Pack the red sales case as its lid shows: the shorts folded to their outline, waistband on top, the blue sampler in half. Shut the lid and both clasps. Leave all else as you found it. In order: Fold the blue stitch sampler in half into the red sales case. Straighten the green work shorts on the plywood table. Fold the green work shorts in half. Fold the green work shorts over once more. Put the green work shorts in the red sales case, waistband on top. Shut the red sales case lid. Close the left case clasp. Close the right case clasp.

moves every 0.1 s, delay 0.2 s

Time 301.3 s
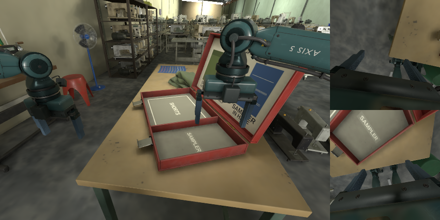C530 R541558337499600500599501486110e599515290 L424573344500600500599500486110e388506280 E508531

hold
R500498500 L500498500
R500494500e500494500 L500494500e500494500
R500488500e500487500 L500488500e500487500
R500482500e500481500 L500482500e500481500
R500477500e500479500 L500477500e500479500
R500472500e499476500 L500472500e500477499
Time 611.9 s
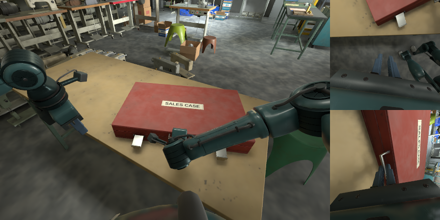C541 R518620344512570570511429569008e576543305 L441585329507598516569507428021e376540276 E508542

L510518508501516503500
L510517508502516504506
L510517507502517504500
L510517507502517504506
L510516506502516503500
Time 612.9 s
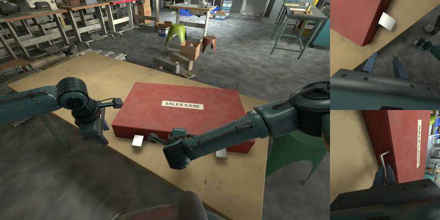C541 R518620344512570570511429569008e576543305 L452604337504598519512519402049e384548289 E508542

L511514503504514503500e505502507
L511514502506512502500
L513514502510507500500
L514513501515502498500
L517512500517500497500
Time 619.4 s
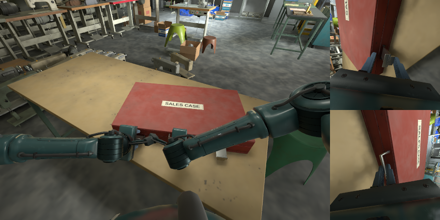C541 R518620344512570570511429569008e576543305 L475619348511573568488569428049e396565297 E508542

L500495502498500501500
L501495503498500501500
L501495503498500500500
L500496503498500500500
L500497502
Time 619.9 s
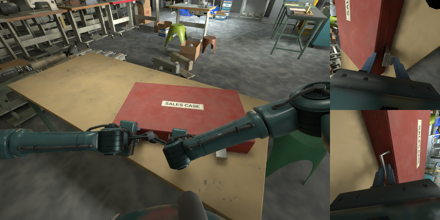C541 R518620344512570570511429569008e576543305 L475616349511575565488566426049e396563298 E508542

L500498502
L500499501
hold
hold
L500500500499500500500
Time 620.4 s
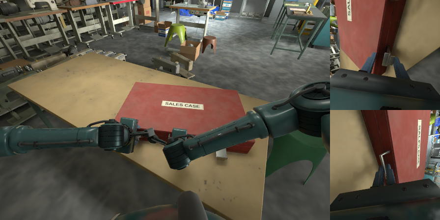C541 R518620344512570570511429569008e576543305 L475615350511576564488565425049e397562299 E508542

L500499501
L500497503499500500500
L500497503499500500500
L500497503498500501500
L500498502
L500498503498500500500
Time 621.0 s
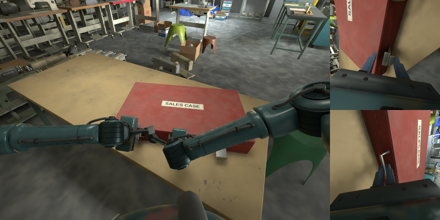C541 R518620344512570570511429569008e576543305 L475614350510577563488563424049e397562299 E508542

L500498503
L501497503499500500500
L501498502498500500500
L500498503
L500498503499500501500
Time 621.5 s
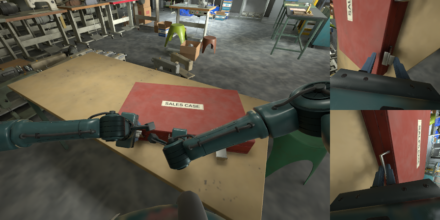C541 R518620344512570570511429569008e576543305 L476613352510579560487561422049e398561301 E508542

L500498503499500501500
L501498503498500500500
L501498503498500500500
L501498503e502495504
L500499503499500500500
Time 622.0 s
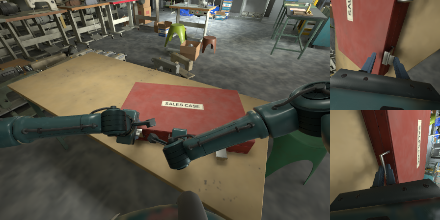C541 R518620344512570570511429569008e576543305 L476612353509581557487558420049e399560302 E508542

L500499503498500500500
L500499503
L500499503498500501500
L500499503
L500499504498500500500
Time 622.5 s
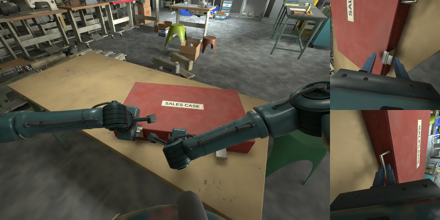C541 R518620344512570570511429569008e576543305 L476611355509583555487556418049e399558303 E508542

L501499504
L501498505499500500500
L501498505499500500500
L501497506499500500500
L501497508500500500500
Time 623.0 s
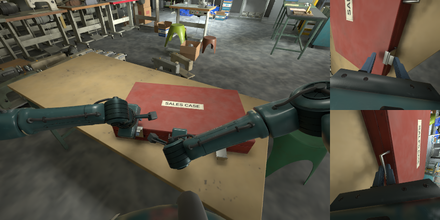C541 R518620344512570570511429569008e577543305 L476611356508585552486552416050e401557305 E508542

L501497508500500500500
L502497507
hold
hold
hold
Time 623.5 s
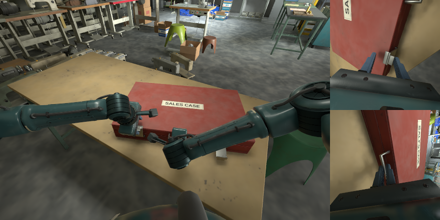C541 R518620344512570570512429569008e576543305 L476611357507587548486549414050e402557306 E508542

R500500500500500500500
hold
hold
hold
R500500500500500500500
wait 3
R500500500500500500514 L501497500
L500497496
hold
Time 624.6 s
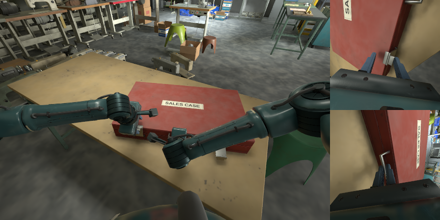C541 R518620344512570571512428569008e576543305 L476611358507587549486549414050e402557306 E508542

R501500500 L500499498
hold
hold
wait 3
R500499498499500500500 L500499499
R499498496499499500500 L499499498
